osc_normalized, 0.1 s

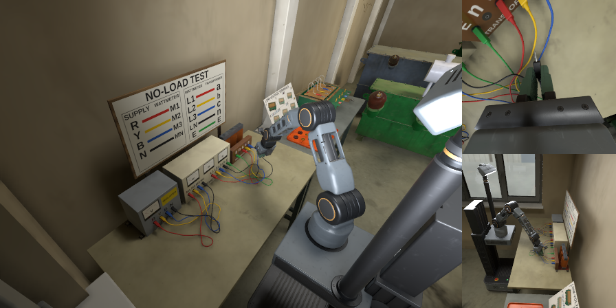R 519 -277 95, 34 -16 -93, -43 -90 0, 11. Base. Camera 67 616 872, 47 -63 -62, -79 -61 2

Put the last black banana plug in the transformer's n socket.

[0.086, 0.046, -0.008, -0.001, 0.004, 0.192, 1.00, 0.000, 0.000, 0.000]
